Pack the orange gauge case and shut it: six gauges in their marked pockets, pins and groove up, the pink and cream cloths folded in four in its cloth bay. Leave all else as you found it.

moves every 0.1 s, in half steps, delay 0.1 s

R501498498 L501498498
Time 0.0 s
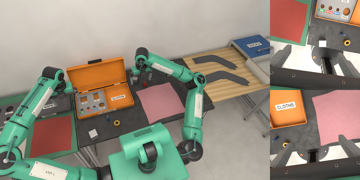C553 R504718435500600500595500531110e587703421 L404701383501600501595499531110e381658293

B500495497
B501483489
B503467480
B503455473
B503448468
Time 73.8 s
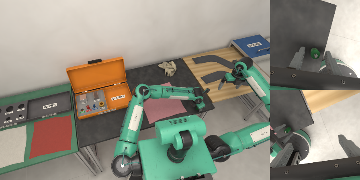C553 R649730429500600499600500508110e697715361 L613778422533593514538500408047e504707401

L498498499500500500463
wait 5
L500496497
hold
hold
L498498496
hold
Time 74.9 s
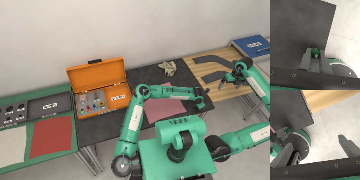C553 R649730429500600499600500508110e697715361 L613778422533593513538500408018e504707401

L498492499
L498462499500494500500
L496428499500486500500
L478402499502480501500e485438484
L454398498502478501500e466428482
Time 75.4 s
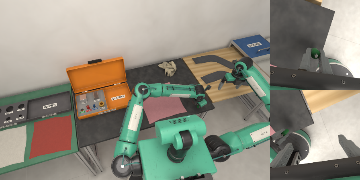C553 R649730429500600499600500508110e697715361 L611765423532593517546500411018e502699399

L415430497500476500500e432442492
L382474497498476499500e400460498
L367494498498476499500e389468495
L365500497499476502500e388472489
L365500497499476502500e389476482
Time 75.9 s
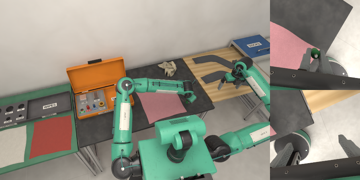C553 R649730430500600499600500508110e697715361 L578756422527593524567500426018e476686396

L364500496499474502500e389480475
L364500496500476500500e389484468
L364500496499476502500e390488463
L364500496499476502500e392494457
L364500496499474502500e394500451
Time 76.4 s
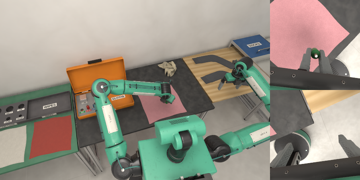C553 R649730429500600499600500508110e697715361 L545755422521593529581500441018e444681386

L364502496499474502500e396504445
L364500496500476500500e399508438
L364500496500476500500e398514432
L362500495499476502500e404520428
L362502495499476502500e410526423
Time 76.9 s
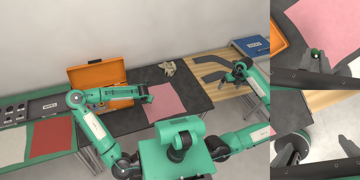C553 R649730429500600499600500508110e697715361 L508755421514593533592499462018e416683368

L365502494499476502500e417530421
L364500496499474502500e422536417
L362500497500474503500e427538414
L361502496502476501500e437540411
L362500495500476500500
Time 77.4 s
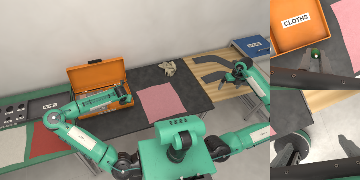C553 R649730429500600499600500508110e697715361 L471755420506593536599500484018e395693343

L362500495499474502500
L361502496499474502500e460548423
L364502496499476502500e470544430
L364500496499476502500e474544434
L364500496500474503500e480542440
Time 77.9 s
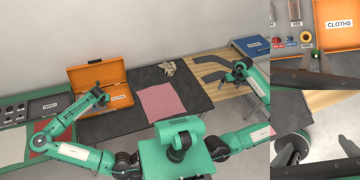C553 R649730429500600499600500508110e697715361 L430755419497593536600499509018e384706322

L364502496500474503500e483538445
L364502496500476500500e489532457
L372508495499478502500
L404534496500484503500
L440558497500490503500
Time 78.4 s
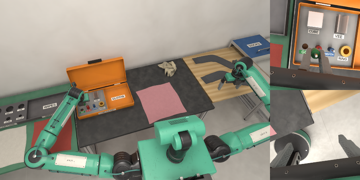C553 R649730429500600500600500508110e697715361 L399761419490593535596500528018e381716310

L471562499
R501498498 L491552498
L500530497
hold
hold
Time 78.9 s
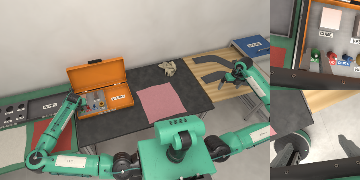C553 R649730429500600499600500508110e697715361 L397770419489593534596500529018e381720309

hold
hold
hold
L501498498
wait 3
L502500494
L504502488
hold
L501500496
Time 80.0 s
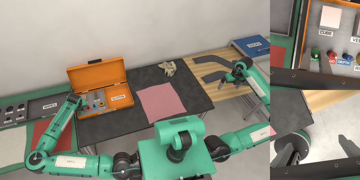C553 R649730429500600499600500508110e697715361 L398771417489593534596500529018e380720308

hold
hold
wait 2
L501500498
L501504498
L501508498
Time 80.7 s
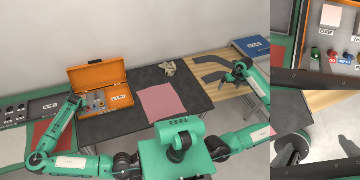C553 R649730429500600499600500508110e697715361 L398771417489593534596500529018e380720308

L500510497
L500510497
L501512498
L501510498
L500508497
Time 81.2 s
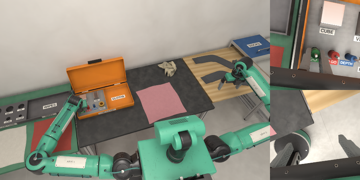C553 R649730429500600499600500508110e697715361 L398775418489593534596500529018e380721308

L501508496
L502508497
hold
hold
L501500498498500499514
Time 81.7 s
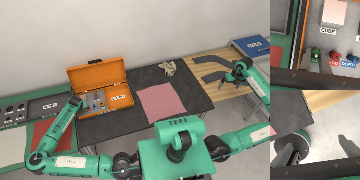C553 R649730429500600499600500508110e697715361 L398776418489593535596500529018e380721308

L501500498498500499509
L500498497
hold
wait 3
L501496498
R500490497e499490502 L501490498e499496502
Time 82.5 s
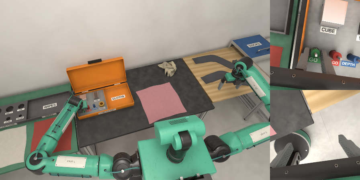C553 R649730429500600499600500508110e697715361 L398776417490593534596500529027e380721308

R500478497e499478502 L501478498e499484502
R500466497e499466502 L500466497e499466502
R501456498e499458502 L500456497e499458502
R501446498e498452503 L501448498e500454503
R500448497e498454503 L501450498e500458503
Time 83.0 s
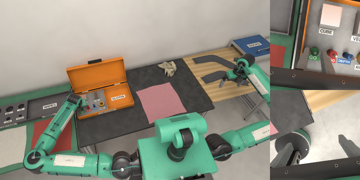C553 R649721429500600499600500508110e697706361 L398768417490593534596500529027e380713308

R500458497e499460502 L500458500e500462503
R501466498e499464502 L498464499e499464502
R501464498e500462503 L500460497e500462500
R500458497e499458502 L501458498e500456500
R500462497e499462502 L501464498e500462503
